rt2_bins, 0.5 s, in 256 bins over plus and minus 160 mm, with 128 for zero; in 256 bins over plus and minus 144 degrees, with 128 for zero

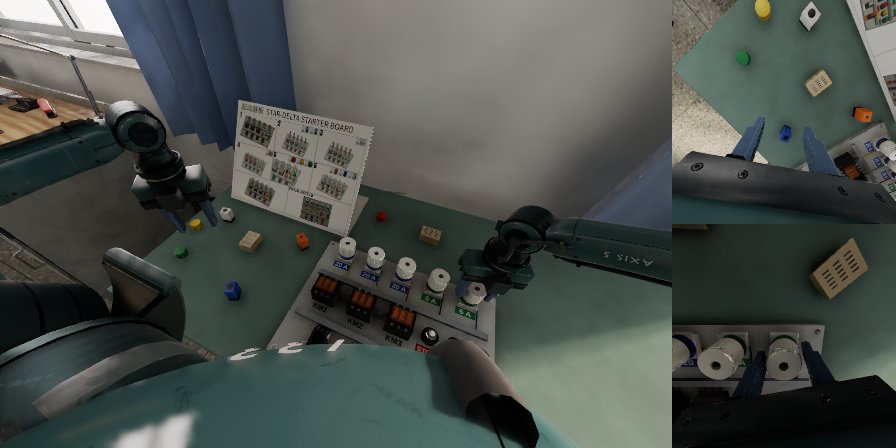R 465 -131 50, 0 0 -100, 24 -97 0, 48. L 302 448 171, 2 -1 -100, 65 -76 2, 52. Base. Head 25 47. Camera 102 34 550, 62 29 -73, 42 -91 0

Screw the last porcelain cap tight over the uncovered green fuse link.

0 128 128 128 128 128 183 144 128 128 128 128 128 128 134 128 128 128 128 128
